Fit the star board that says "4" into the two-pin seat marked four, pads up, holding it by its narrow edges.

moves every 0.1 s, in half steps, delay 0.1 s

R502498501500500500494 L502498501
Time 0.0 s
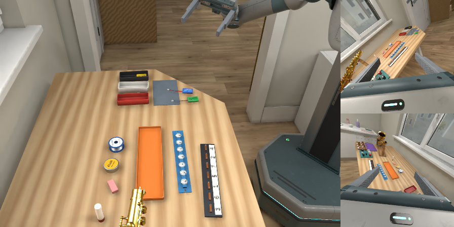C541 R527617502449531420414486550128e582654614 L603638365421534551561535571128e724650368

R499506489503498500500
R495520469505496497489
R491536443511494493500
R487550420516492490489
R485560403522488490500
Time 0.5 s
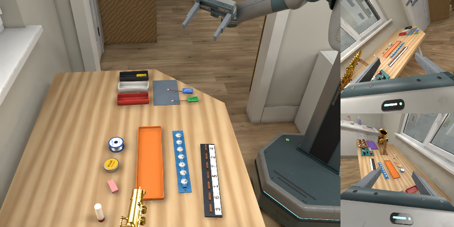C541 R526621496452536420413486547100e579652613 L603638365421534551561535571128e724650368

R481566397523488488488
R480570394523486488500
R482570392523486488489
R483570391523486488500
R483568391524486487488
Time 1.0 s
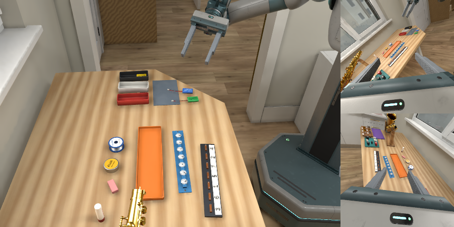C541 R521636473463553424408487536077e563647597 L603638365421534551561535571128e724650368

R483568391524488487500
R484568392523488488489
R484568392523488488500
R483568394523486488490
R483570394523486488500
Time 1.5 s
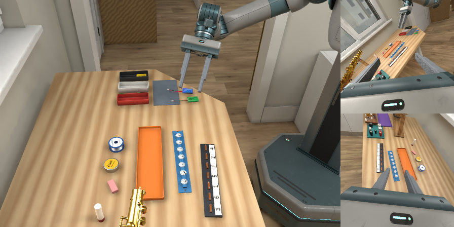C541 R516651450475569432404491526044e554649569 L603638365421534551561535571128e724650368

R482572395522488490493
R483574396520488488500
R484576399520490488496e504488366
R484576405519490490500e510486369
R486576412518490492500
